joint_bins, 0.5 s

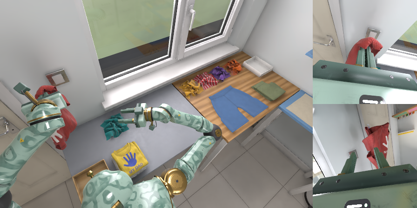R joints 128 81 -73 131 -81 45 -4, 498 -184 358, 59 77 -26, -79 61 3, 48. L joints 157 13 -74 74 111 -120 99, 584 55 568, 91 1 -42, 1 -100 0, 3. Torso joints 137. Base. Camera 47 -44 1049, 49 -37 -79, -55 -83 5

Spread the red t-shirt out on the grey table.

113 130 135 121 183 110 71 112 127 123 139 122 119 121 126 0 128 128 128 128
